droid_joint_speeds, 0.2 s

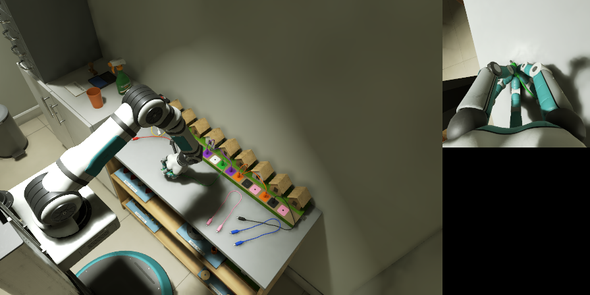R joints 5 58 101 47 47 27, 519 93 25, -17 55 -82, 24 -78 -58, 12, tips 0 -13 146, 13 -4 147, 9 11 148, -9 11 148, -13 -5 147. Torso joints 774. Base. Camera 17 -603 1203, 51 39 -77, 66 -75 6

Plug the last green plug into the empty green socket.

[-0.02, -0.37, 0.30, 0.08, -0.13, -0.14, 0.94, 0.000, 0.000, 0.000, 0.000, 0.000, 0.000, 0.000, 0.000, 0.000, 0.000, 0.000, 0.000, 0.000, 0.000, 0.000, 0.000, 0.000, 0.000, 0.00]
